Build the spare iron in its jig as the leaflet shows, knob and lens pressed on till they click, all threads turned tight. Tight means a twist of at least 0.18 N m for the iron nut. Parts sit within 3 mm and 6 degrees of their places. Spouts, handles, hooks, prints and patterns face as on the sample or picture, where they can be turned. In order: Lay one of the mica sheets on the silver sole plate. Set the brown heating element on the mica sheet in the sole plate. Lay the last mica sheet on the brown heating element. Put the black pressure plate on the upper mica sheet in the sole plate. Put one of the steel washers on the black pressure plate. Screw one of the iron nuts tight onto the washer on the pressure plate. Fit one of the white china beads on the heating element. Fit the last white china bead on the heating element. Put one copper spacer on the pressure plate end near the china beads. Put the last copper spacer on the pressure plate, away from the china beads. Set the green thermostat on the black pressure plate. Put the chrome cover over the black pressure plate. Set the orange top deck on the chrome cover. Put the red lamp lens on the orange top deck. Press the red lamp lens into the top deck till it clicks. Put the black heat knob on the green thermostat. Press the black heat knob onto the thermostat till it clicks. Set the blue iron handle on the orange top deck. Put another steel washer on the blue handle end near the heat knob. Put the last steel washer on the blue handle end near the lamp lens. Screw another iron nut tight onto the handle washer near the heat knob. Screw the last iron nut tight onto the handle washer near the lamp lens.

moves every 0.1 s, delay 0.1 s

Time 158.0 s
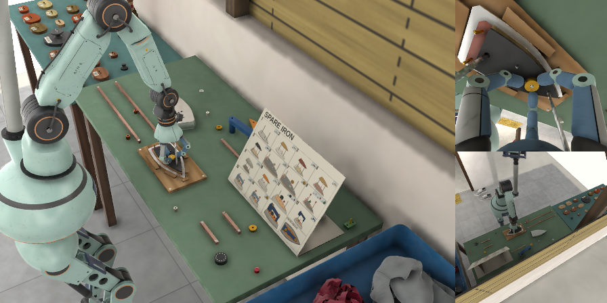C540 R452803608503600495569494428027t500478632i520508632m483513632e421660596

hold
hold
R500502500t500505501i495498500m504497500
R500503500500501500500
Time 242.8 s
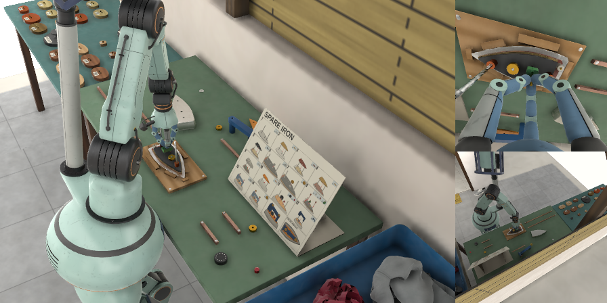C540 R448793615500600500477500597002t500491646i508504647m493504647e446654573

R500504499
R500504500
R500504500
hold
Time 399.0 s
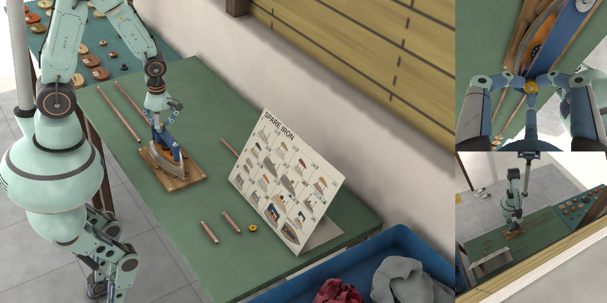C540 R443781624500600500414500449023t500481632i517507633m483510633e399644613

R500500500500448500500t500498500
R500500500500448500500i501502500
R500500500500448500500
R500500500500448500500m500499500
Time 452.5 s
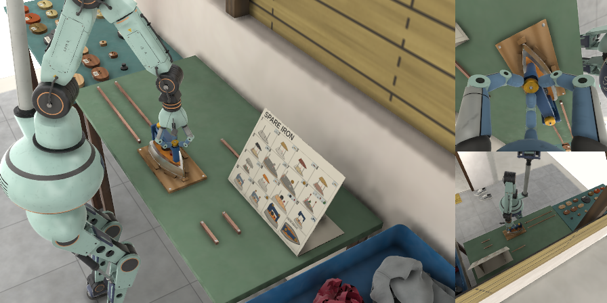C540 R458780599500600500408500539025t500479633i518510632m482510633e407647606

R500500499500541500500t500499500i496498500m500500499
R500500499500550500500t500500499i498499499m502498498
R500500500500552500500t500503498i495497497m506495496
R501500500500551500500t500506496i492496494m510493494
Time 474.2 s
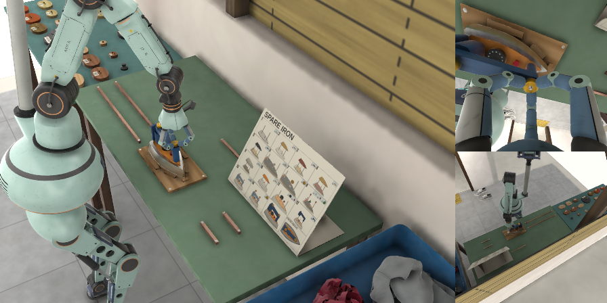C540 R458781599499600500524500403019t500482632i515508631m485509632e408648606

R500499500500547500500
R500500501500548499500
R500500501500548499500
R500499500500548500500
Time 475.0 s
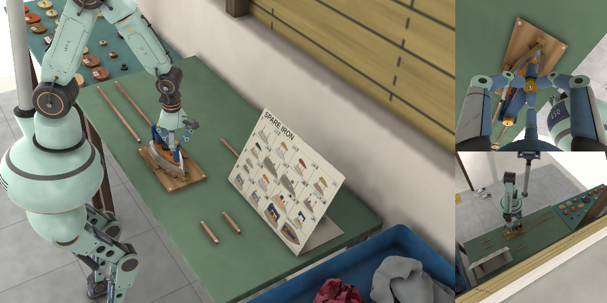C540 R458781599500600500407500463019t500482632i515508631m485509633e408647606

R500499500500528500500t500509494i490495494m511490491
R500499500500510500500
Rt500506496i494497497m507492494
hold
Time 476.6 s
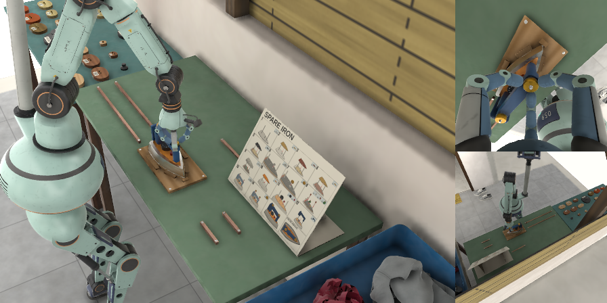C540 R458781599500600500425500434028t500477632i518511632m481511633e408647606

hold
hold
R501501500t500505500i496498500m505497499
hold
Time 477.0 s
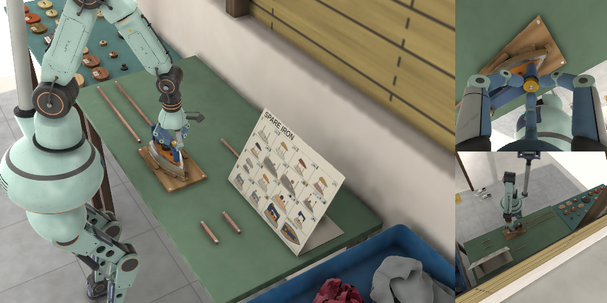C540 R458781599500600500440500420028t500478633i519511632m480511633e408647606

R501500500500501500500t500505500m505497500
R500500500500503500500t500502498i496497497m504497497
R500500500500512500500t500510493i486491489m515491489
R500500500500521500500t500517487i478487480m522487479
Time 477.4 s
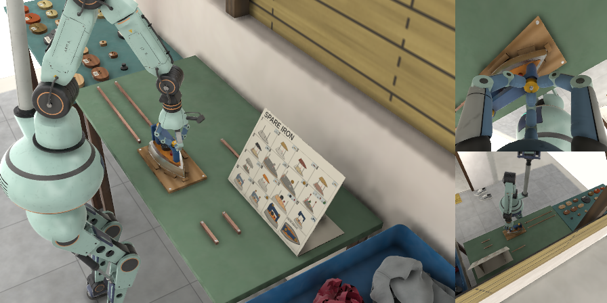C540 R458781599500600500433500426020t500482632i516509632m485509632e408648606

R501500500500524500500t500516488i479488482m521488481
R501500500500525500500t500515490i480489484m519488484
R500499500500526500500t500511492i484491488m515490488
R500499500500525500500t500508494i488493491m512492491
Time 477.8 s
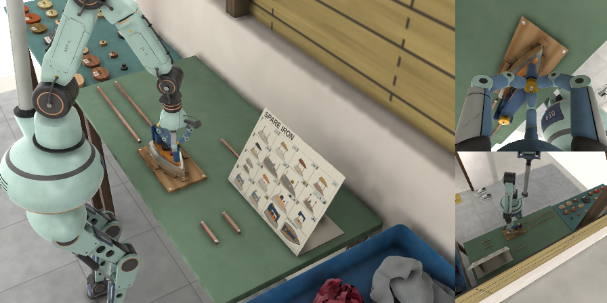C540 R458781599500600500413500451019t500483632i516509631m485509632e408648606

R500500500500525500500t500508495i488494492m511493492
R500500500500523500500i489494493
R500499500500515500500t500507495m510493493
Rt500508495i488494492m510492492
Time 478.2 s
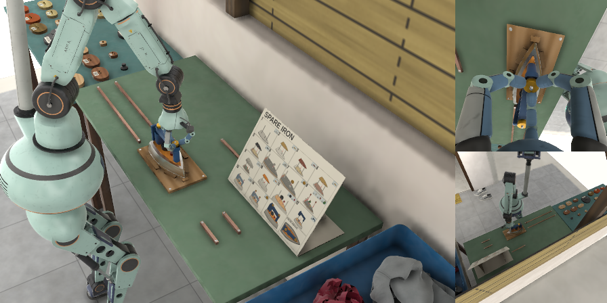C540 R458781599500600500401500484020t500482632i516508631m486510632e408648606

Rt500509494i486494491m511491491
Rt500510493i485494489m513490489
Rt500508495i487495492m510492492
R500499500500499500500t500503499i495498498m504497498
R500499500500495500500t500499500i501500500m499500500
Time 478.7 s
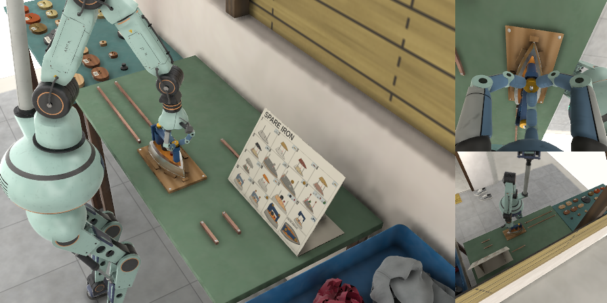C540 R458781599500600500401500486020t500482632i516508631m486510632e408648606

R500499500500477500500t500497500i503501500m497502500
R500500500500459500500t500497500
R500500500500451500500
R500500500500448500500t500499500
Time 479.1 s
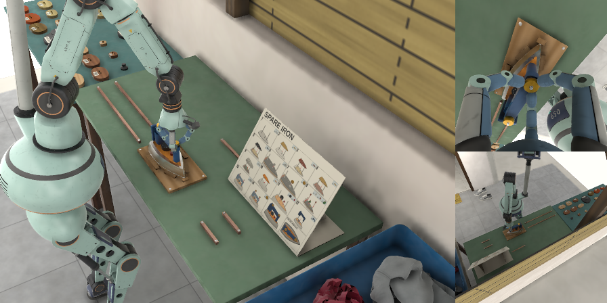C540 R458781599500600500416500446025t500479632i519509632m483511632e408648606

R500500500500449500500t500499500i500501500m499500500
R500500500500449500500m498500500
R500500500500449500500i500502501m498500501
R500500500500452500500
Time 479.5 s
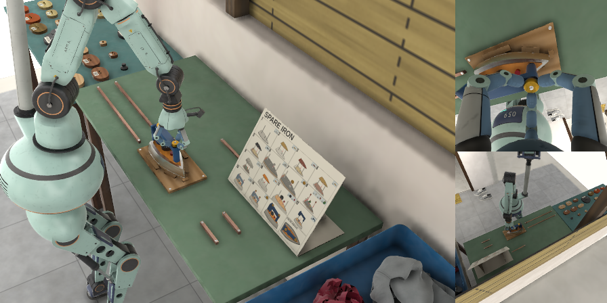C540 R458781599500600500487500401027t500478632i519510632m481511632e408648606

R500500500500469500500
hold
hold
hold
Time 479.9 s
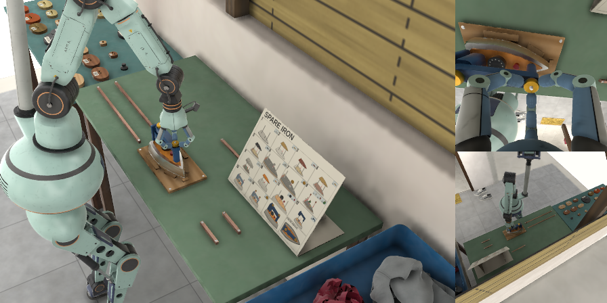C540 R458781599500600500514500401028t500478632i519511632m481512633e408648606

R500500500500501500500t500505500i496497500m504497500
R500500500500505500500
R500500500500523500500i496497500m504497500
R500500500500542500500t500499500i499500499m501499499
R500500500500549500500t500502498i494498496m505497496
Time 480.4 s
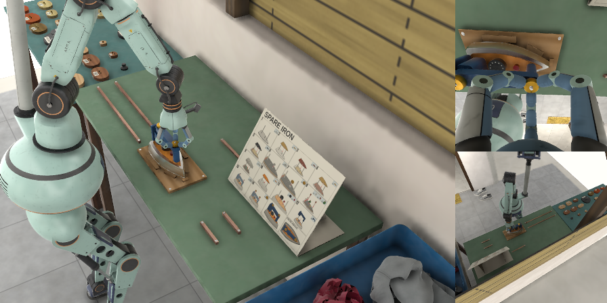C540 R458781599500600500498500400022t500482633i517509633m483510633e408648606

R500500500500551500500t500506496i489496493m510494493
R500500500500552500500t500509495i487494492m512492491
R500500501500552500500
R500500501500551500500t500507496m510491492
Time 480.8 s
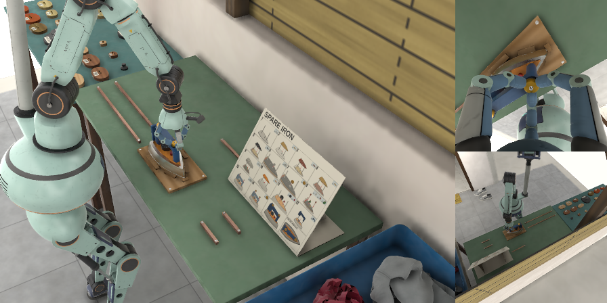C540 R458781599500600500424500436020t500483631i517507632m485511632e408648606

R500500500500548500500
R500500500500531500500i486497492
Rm508489493
R500500500500502500500i485500492
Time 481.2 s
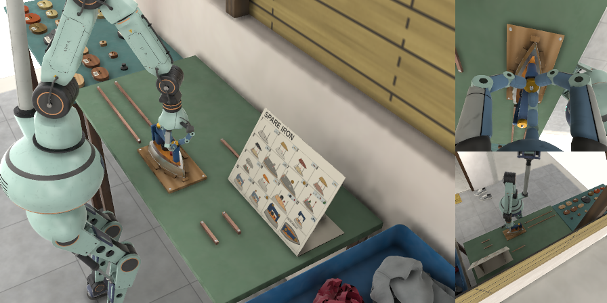C540 R458781599500600500401500485020t500483632i518505632m487512632e408648606

hold
Rt500505496i488500494m506490494
Rt500502499i497498499m502497498
R501500501500499500500t500499500i503498501m499501500
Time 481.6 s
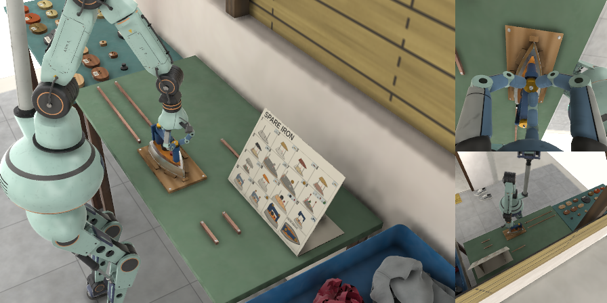C540 R458781599500600500401500486020t500482632i516508631m486512632e408647606

Rt500497500i505500500m497502500
R500500501500495500500t500497500i504500500
R500501500500475500500
R500500500500454500500
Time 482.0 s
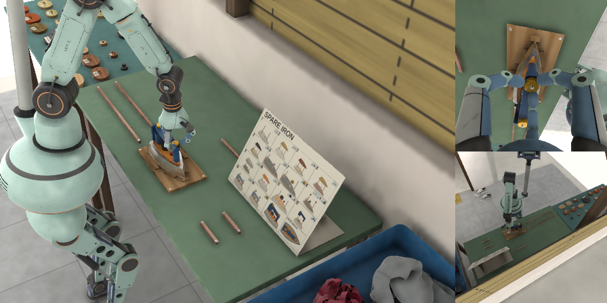C540 R458781599500600500403500477026t500479632i520507632m484514632e408647606

R500500500500444500500i500501500m499500500
R500500500500447500500t500499500i499503500m498499500
R500500500500466500500m498498500
Rt500499501
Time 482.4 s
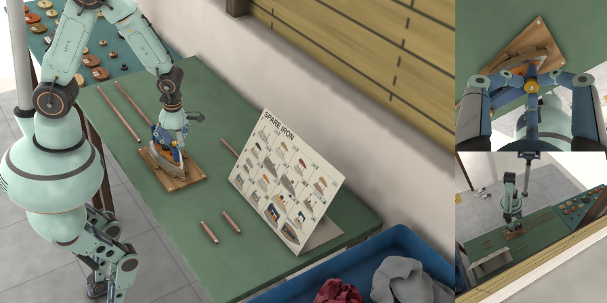C540 R458781599499600500445500417028t500479632i520509632m482513632e408648606

Ri500502500
hold
Rt500505500i496499500m503497500
hold
R500500499t500505500m503497500
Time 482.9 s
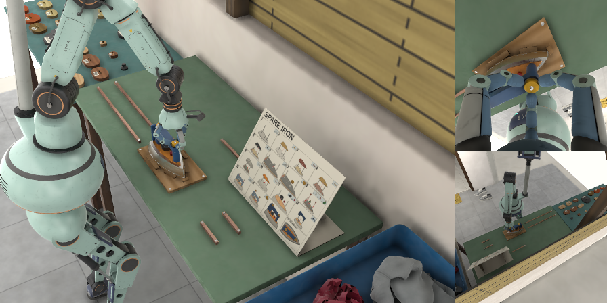C540 R458781599499600500448500414023t500481632i518510632m483510632e408648606

R500501499500501499500t500500499i498499499m502499499
R500501500500503499500t500508495i488493492m512493492
R500500500500512500500t500512491i483490486m517490486
R500500500500521500500i484491488m516491488
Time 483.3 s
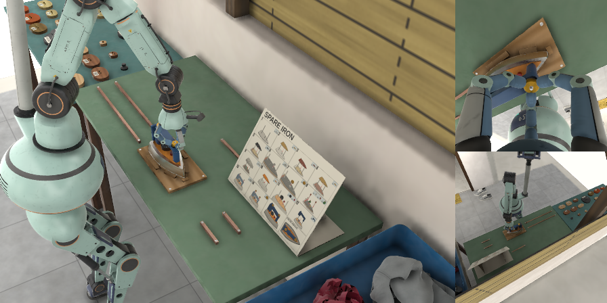C540 R458781599500600500445500417020t500482632i516509632m485509631e408647606

R500500500500525500500t500512493i483492489
R500499500500525500500t500513492i481492487m516488488
R501500500500525500500t500514491i479492485m516486486
R500500500500526500500m516484485
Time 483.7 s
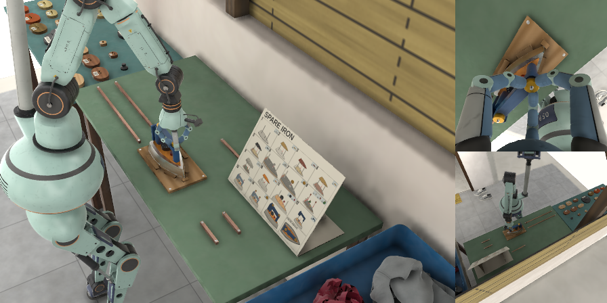C540 R458781599500600500418500442020t500483632i517506632m487513632e408647606

R500500500500526500500t500512492i479496487m514484487
R500500500500524500500t500511493i480498488m512483488
R500500500500515500500i480499489m511483489
Rt500510493i481500489m510483489
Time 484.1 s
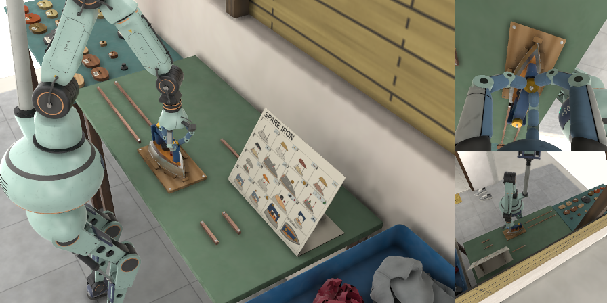C540 R458781599500600500404500474020t500483632i518504632m487513632e408647606

Rt500509494i482501490m509483490
Rm508483490
Rt500507496i488498493m509490493
Rt500502499i495500498m503496498
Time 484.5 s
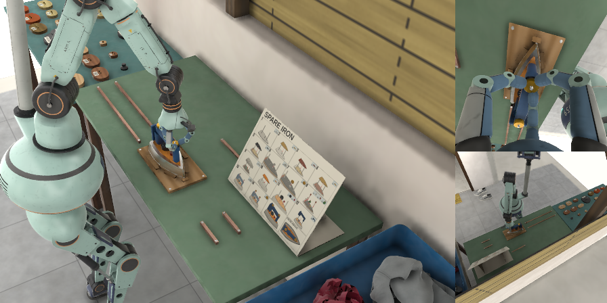C540 R458781599500600500403500475020t500483632i518505632m487513632e408647606

R500500500500500500500t500499500i501500500m500501500
Rt500497500i503501500m497502500
R500500500500495500500t500496500i503502500
R500500500500475500500m497501500
R500500500500454500500m498500500
R500500500500444500500t500499500i500503500m498498500
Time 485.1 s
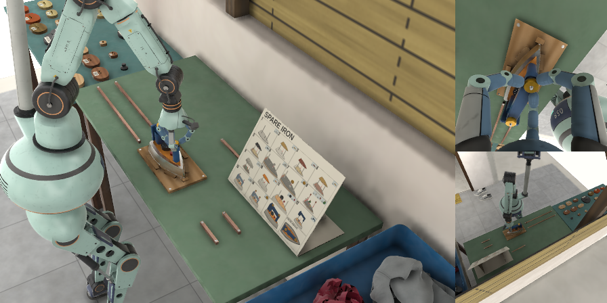C540 R458781599500600500413500451027t500479632i520507632m484515632e408647606

R500500500500447500500i499503500m498497500
R500500500500466500500i499503500
hold
Ri500502500m499499500
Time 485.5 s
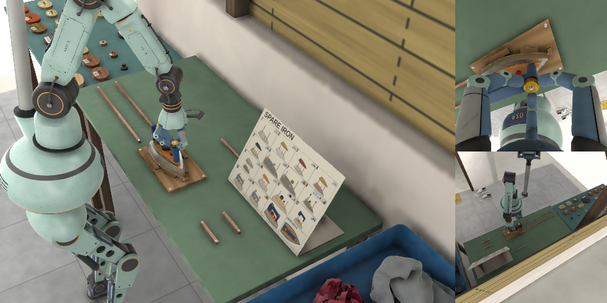C540 R458781599500600500458500409028t500478632i519510632m482512632e408647606

hold
Rt500505500i496498500m503497500
Ri496498500
R500500500500501500500m504498500
Rt500499500i499500500m501500500
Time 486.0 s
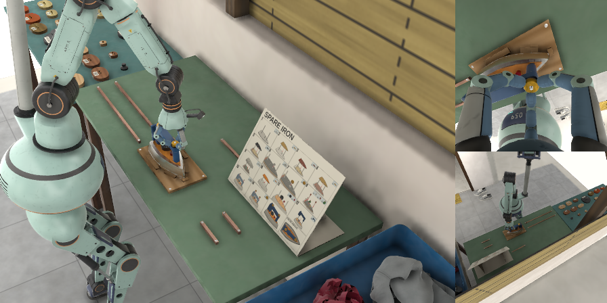C540 R458781599500600500457500410022t500482632i517509632m483510633e408647606

R500501500500503500500t500507495i489494492m512493492
R500501500500512500500t500516489i479488482m521487482
R500500500500520500500t500520485i475486476m525485475
R500500500500524500500t500518487i476487479m523485478
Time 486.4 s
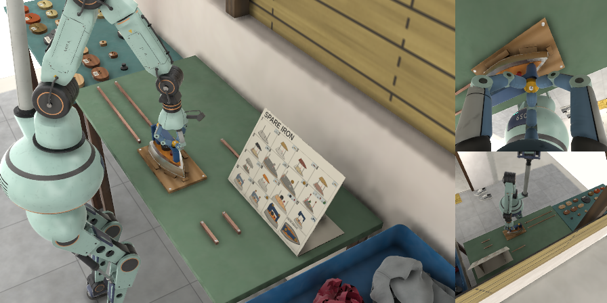C540 R458781599500600500446500416020t500483631i516508631m485510632e408648606

R500500500500525500500t500517488i476489480m521485480
R501499500500526500500t500516489i476491482m519484481
R501500500500526500500t500515489i476493483m517484483
R500500500500526500500t500514490i477495484m515483484
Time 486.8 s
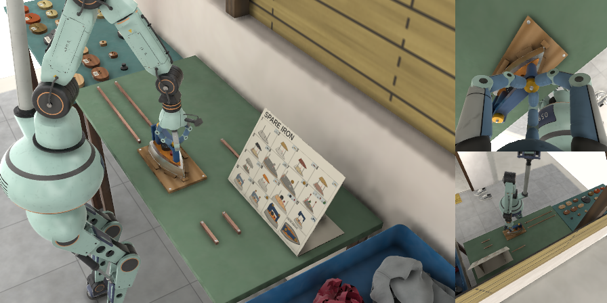C540 R458781599500600500416500445020t500483632i518504631m488513631e408647606

R500500500500524500500t500513491i477497486m513482486
R500500500500516501500t500512491i478498486m512481486
Rt500512492i479500488m510480487
R500500501500501500500t500511492i480500488m509480487
